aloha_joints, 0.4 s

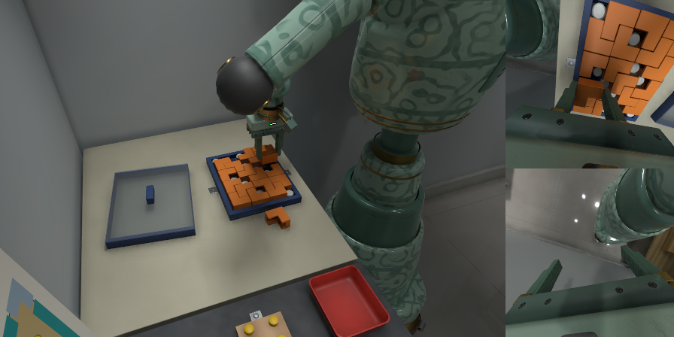R joints -2 60 -54 119 68 -86 80, 131 -282 784, -26 4 -96, 3 100 3, 110. L joints 33 59 -80 120 64 -83 59, 258 258 820, 0 0 -100, 53 85 0, 45. Torso joints 425. Base. Camera -202 898 1410, 48 -60 -64, -78 -63 0
[0.582, 1.029, -1.404, 2.096, 1.125, -1.451, 1.037, 0.41, -0.029, 1.040, -0.950, 2.082, 1.184, -1.508, 1.399, 1.00, 0.425, 0.000, 0.000, 0.000]

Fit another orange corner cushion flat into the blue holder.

[0.562, 1.005, -1.409, 2.044, 1.092, -1.412, 1.011, 0.39, -0.029, 1.040, -0.950, 2.082, 1.184, -1.508, 1.399, 1.00, 0.425, 0.000, 0.000, 0.000]
